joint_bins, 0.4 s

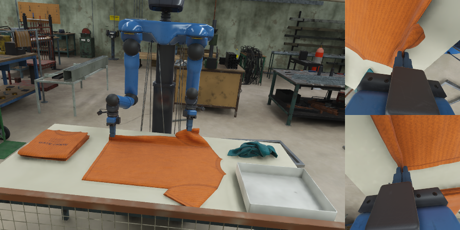R joints 8 -5 117 1 -109 -98, 402 -257 48, 5 0 -100, 100 0 5, 6. L joints -1 -20 139 0 -106 -70, 338 213 105, 23 0 -97, -92 -34 -22, 6. Torso joints 690. Base. Camera 1822 178 736, -94 -5 -35, -7 100 6

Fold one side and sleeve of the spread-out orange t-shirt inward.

127 136 125 128 126 129 19 128 151 121 128 122 98 3 128 128 128 128
